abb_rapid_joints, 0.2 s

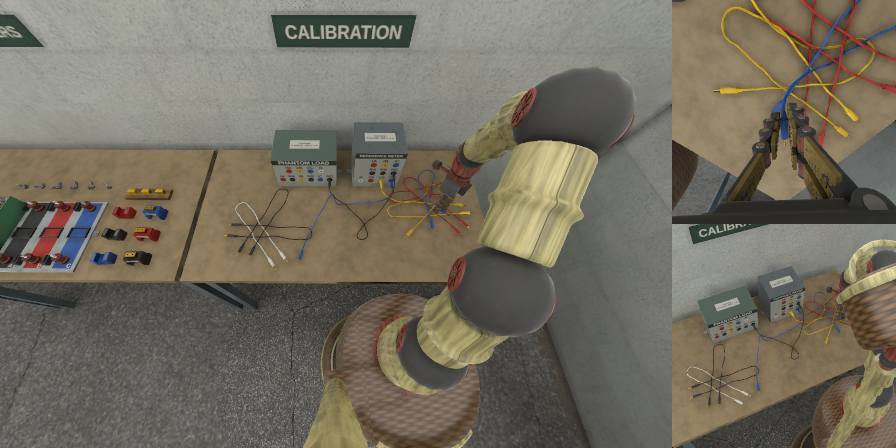R joints 28 19 30 97 -2 34 116, 504 -256 114, -1 -2 -100, 62 -78 1, 10. Torso joints 273. Base. Camera 42 182 926, 46 -4 -88, -10 -100 0
MoveAbsJ [27.8,18.7,29.8,97.3,-2.5,34.0,115.7], vmax, fine, tool0;
g_MoveTo 10.2;
Set_torso [272.9];
Set_base [0.0,0.0,0.0];

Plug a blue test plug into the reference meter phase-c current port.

MoveAbsJ [25.3,17.7,28.8,97.2,-3.0,35.9,98.1], vmax, fine, tool0;
g_MoveTo 0.0;
Set_base [0.1,0.0,0.0];
